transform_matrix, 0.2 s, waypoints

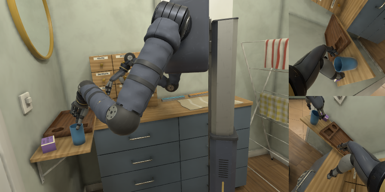R 472 -170 174, 0 0 -100, 82 58 0, 96, tips 15 -12 123, 21 106 124, 4 106 125, -13 107 122, -28 104 102. L 542 155 99, 36 24 -90, -55 84 0, 72, tips 15 -3 124, 24 -90 125, 6 -90 125, -10 -40 66, -22 -39 60. Base. Camera -14 828 419, 29 -92 -25, -96 -28 -9
right matrix: -0.576 0.818 -0.002 0.472 0.818 0.576 -0.002 -0.170 -0.001 -0.003 -1.000 0.174; gripper: 0.096; thumb: 0.015 -0.012 0.123; index: 0.021 0.106 0.124; middle: 0.004 0.106 0.125; ring: -0.013 0.107 0.122; little: -0.028 0.104 0.102
left matrix: -0.756 -0.546 0.362 0.542 -0.490 0.838 0.240 0.155 -0.434 0.003 -0.901 0.099; gripper: 0.072; thumb: 0.015 -0.003 0.124; index: 0.024 -0.090 0.125; middle: 0.006 -0.090 0.125; ring: -0.010 -0.040 0.066; little: -0.022 -0.039 0.060
base: 0.000 0.000 0.000

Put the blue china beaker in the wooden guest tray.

right matrix: -0.576 0.818 -0.002 0.472 0.818 0.576 -0.003 -0.170 -0.001 -0.003 -1.000 0.174
left matrix: -0.755 -0.545 0.364 0.549 -0.490 0.838 0.239 0.160 -0.435 0.001 -0.900 0.079; little: -0.021 -0.039 0.060
